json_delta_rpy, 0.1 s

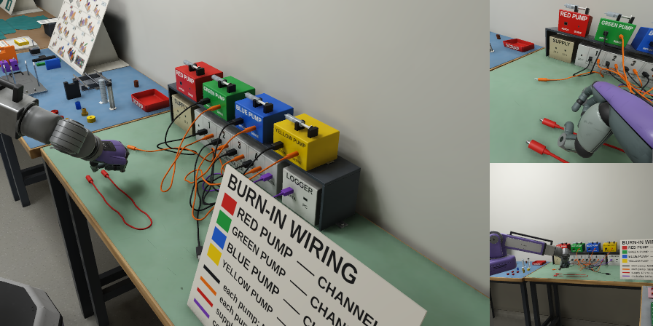R 571 -57 849, -19 42 -89, 90 43 0, 7, tips 18 29 104, 18 67 106, 6 36 86, -9 31 78, -19 32 71. Base. Camera 730 -1240 1530, 15 85 -51, 98 -18 -1

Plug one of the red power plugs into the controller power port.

{"arm": {"position": {"x": 0.0, "y": -0.2, "z": -0.6}}}
